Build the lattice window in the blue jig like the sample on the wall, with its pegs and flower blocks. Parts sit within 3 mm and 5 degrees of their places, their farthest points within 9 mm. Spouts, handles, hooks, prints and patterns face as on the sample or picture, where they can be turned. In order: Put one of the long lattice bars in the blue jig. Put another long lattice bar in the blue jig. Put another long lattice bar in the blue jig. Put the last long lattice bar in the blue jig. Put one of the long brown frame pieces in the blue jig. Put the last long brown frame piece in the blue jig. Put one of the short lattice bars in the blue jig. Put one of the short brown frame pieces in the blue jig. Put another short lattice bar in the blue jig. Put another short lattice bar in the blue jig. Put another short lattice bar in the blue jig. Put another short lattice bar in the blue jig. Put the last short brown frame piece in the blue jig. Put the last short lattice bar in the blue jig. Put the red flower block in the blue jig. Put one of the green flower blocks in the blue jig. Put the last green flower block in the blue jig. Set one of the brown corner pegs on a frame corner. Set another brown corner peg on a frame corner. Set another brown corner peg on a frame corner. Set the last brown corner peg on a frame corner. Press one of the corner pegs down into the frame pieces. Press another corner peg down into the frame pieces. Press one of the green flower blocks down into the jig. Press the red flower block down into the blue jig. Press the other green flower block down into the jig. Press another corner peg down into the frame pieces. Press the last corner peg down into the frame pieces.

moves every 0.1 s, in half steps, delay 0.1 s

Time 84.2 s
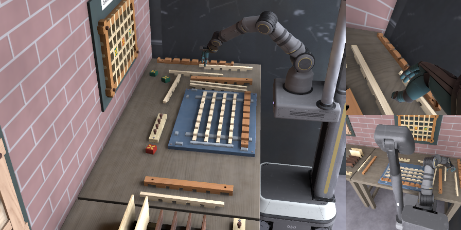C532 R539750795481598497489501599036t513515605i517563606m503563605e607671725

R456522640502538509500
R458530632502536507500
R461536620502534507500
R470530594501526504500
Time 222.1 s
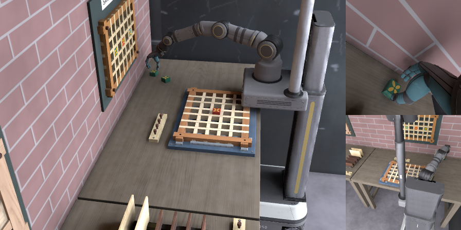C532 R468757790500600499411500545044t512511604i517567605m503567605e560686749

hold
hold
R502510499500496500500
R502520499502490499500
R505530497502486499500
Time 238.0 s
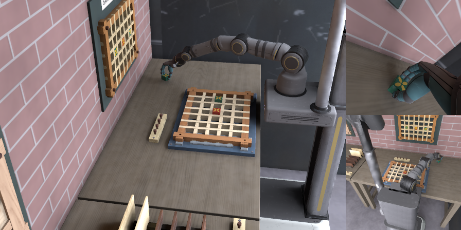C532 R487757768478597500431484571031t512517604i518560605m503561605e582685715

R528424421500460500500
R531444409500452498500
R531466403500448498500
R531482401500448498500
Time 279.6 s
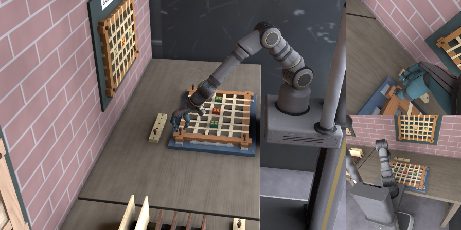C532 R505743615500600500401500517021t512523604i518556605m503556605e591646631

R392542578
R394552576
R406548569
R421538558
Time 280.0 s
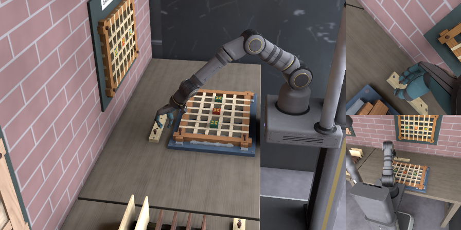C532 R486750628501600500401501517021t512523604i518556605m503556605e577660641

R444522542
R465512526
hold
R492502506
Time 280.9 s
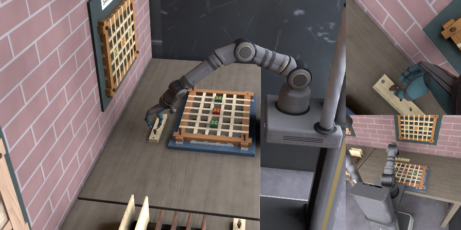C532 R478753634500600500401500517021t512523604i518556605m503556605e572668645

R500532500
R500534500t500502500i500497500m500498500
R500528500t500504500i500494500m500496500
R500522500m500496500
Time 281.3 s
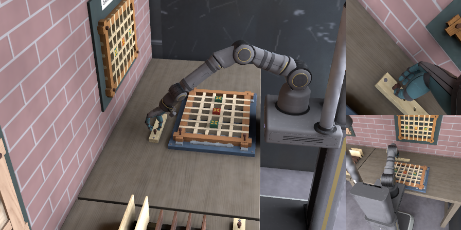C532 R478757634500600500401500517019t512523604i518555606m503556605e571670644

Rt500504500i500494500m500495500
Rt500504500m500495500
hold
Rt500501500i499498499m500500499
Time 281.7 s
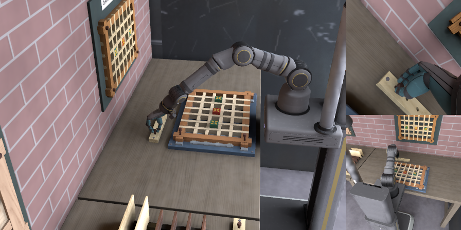C532 R478759634500600500401500517009t512528604i518549606m503550605e571672644

Rt501505498i499496498m500500499
hold
Rt501506498i500496499m500498499
Rt500503500i500498500m500497500
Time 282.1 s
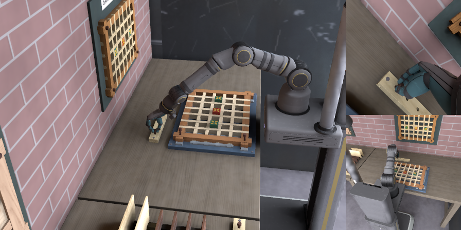C532 R478759634500600500401500517007t513529604i517547605m503551605e571672644

hold
R500494502
R500486502t500503499
R501466502
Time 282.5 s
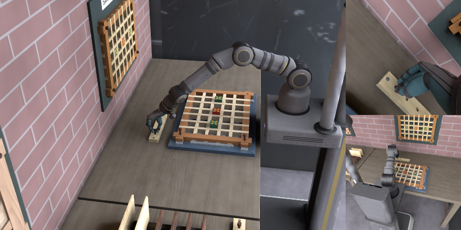C532 R478759634500600500401500517007t513529605i518547605m503550605e571671644

R503446505
R511428513500498500500
R525422523500496500500
R544428538500492500500
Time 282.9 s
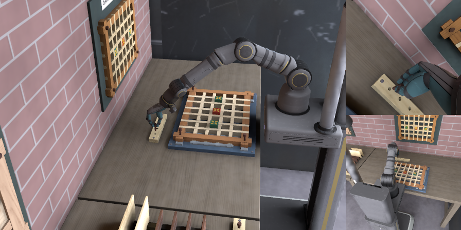C532 R479749635500600500401500516007t513529604i518547605m503550606e574665646

R561440553500490500500
R573462564500488500500t499504499i500499500
R579480570500488500500t499505499i500498500m500497499
R578492573500486500500t499506498i500497499
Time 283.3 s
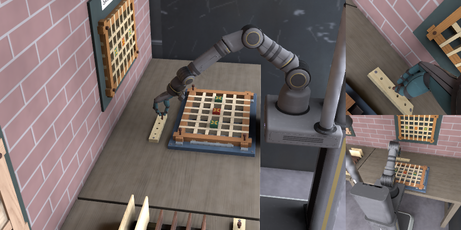C532 R489741644499600500401499510007t513529604i518547605m503550606e582653653

R576498575500486500500t499507498m500496498
R573500578500486498500t499505498
R573502580500486498500t499504499i500499500
R581502578500486498500
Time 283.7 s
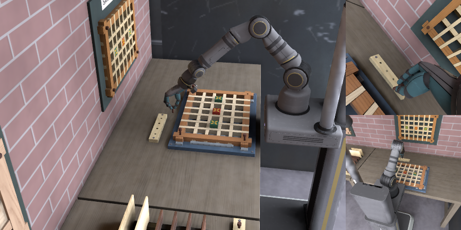C532 R500741655499600500400499504006t512529604i518545605m503550605e589649659

R592502577500486500500
R607502575498486500500
R618502571498488500500t499505499
R626502573500488500500t499506498m501495498
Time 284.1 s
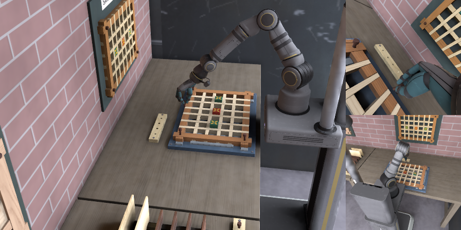C532 R516741669500600500400500495006t512529604i518545605m503550605e604645674

R626500573500486500500t500507498
R623502575500486500500e638522580
R621500578500486500500
R618498579500488500500
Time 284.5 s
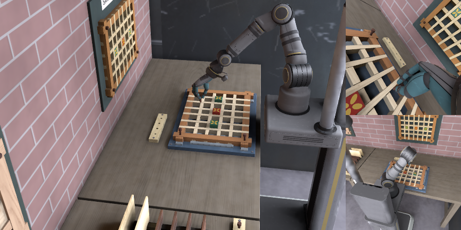C532 R536741680499600500401500487005t512530604i518545605m503550605e624647686

R614498580500488500500
R612498580500488500500
R610500579500486500500
R613500576500486500500
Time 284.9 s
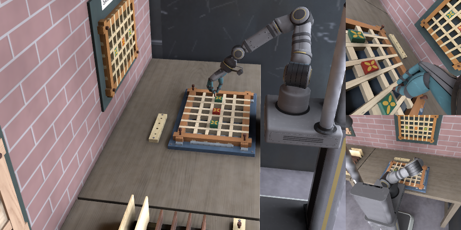C532 R554741693499600500402499481005t512530604i518545605m503550605e647656693

R615502568499486498500
R617510560499486498500
R618518555500486498500
R617530552500488500500
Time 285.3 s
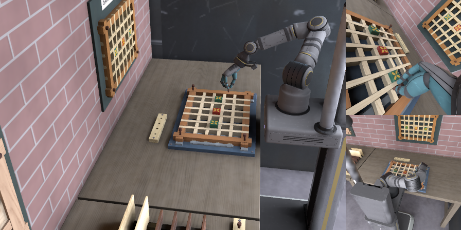C532 R572742703499600500404499473005t512530604i518545605m503550605e666667691

R613538549500488500500
R601536542500488500500e562554468
R585530532500490498500e549542471
R561518520t499505499
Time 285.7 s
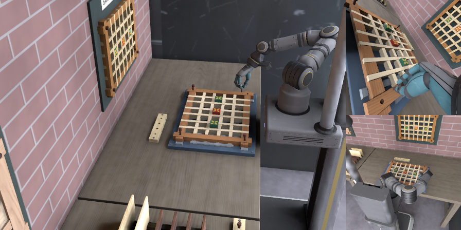C532 R587746710499600500405499468005t512530604i518545605m503550605e675674687

R539510508500496498500
Rt499504499
Rm500496499
hold
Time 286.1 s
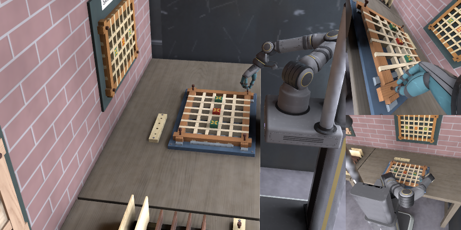C532 R593748712499600500406500465006t512529605i518545605m503550605e680677684

hold
Rt500503499i500501500m500497499
Rt500502499
hold
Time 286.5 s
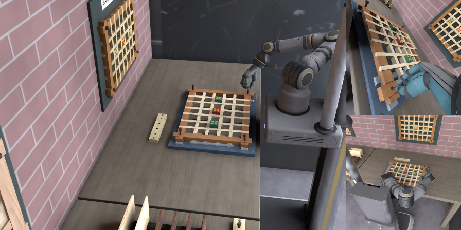C532 R593748712500600500406500465006t512529604i518546605m503550606e680677684

hold
Rt500505499i500499500m501496498
hold
hold
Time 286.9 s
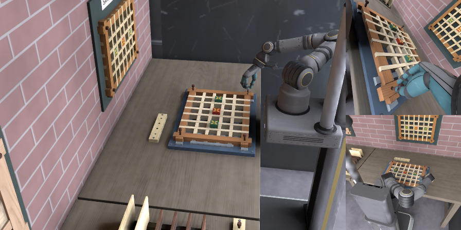C532 R593748712500600500406500465006t513529604i518546605m503550606e680677684

R499502498502500500500
R499504496506500501500
R498506493508500502500t499504499
R498506491510500502500
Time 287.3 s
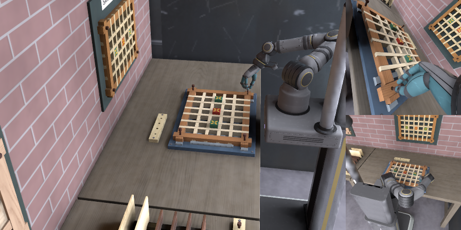C532 R593748711499600502406500465006t513529605i518546605m503550606e680677683

R498506493
R499506496t499503499m500497499
R498510500
R500512500
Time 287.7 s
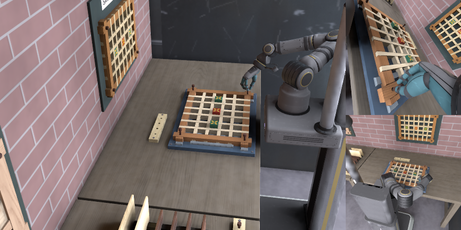C532 R593749711498600505406500466007t512529605i518546605m503550606e681676682

R500512500t500502499
R500510500
Rt500503499
Rt500505499m500496498
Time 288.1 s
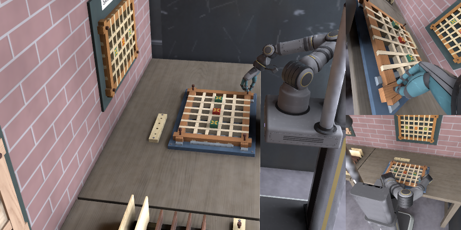C532 R593751711498600505406500465007t512528604i518545605m503550606e680677683

hold
Rt500505499
Ri500497499
hold
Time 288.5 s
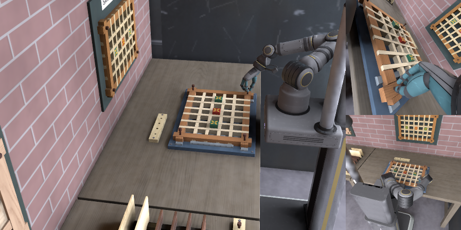C532 R593751711498600505406500465006t513529604i518545605m503550605e680677683

Rt500503499i500498499m500497499
Rt500501500i500501500m500499500
Rt500499500m500501500
Rt500499500i500503501
Rt500498500i500503501m500502500
Rt500497500i500504500m500503500
Rt500494500i500507500m500506500
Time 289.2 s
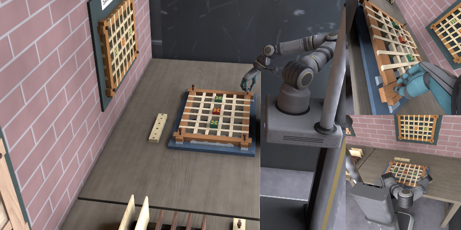C532 R593751711498600505406500465010t513527605i518548606m503552606e680677683

Rt500496500i500508500m500504500
hold
Rm501500500
hold
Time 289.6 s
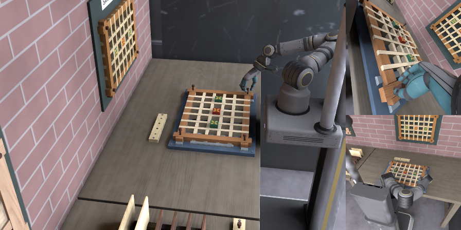C532 R593751711498600505406500465020t513523605i518555606m503556606e680677683

hold
R498500500
R498496500
R498488500
R500478500
R500470500
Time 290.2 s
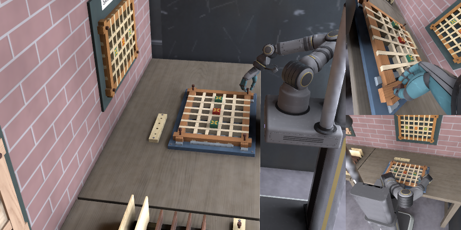C532 R593749711498600506406500466020t513523605i518555606m504556606e681676682

R500470500
R498476500
R498486500
hold
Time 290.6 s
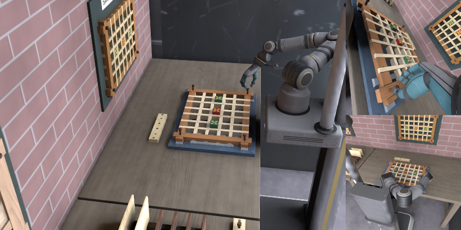C532 R593745711498600506406500465020t513523605i518555606m504556606e681675681

R500498500
hold
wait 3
Re490480499
Re478456498
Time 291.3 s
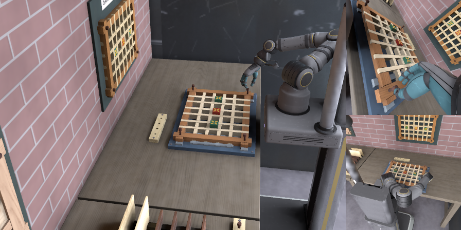C532 R593745711498600505406500465020t513523605i518555606m504556606e681674681

Re468436496
Re460430494
Re460436494
hold
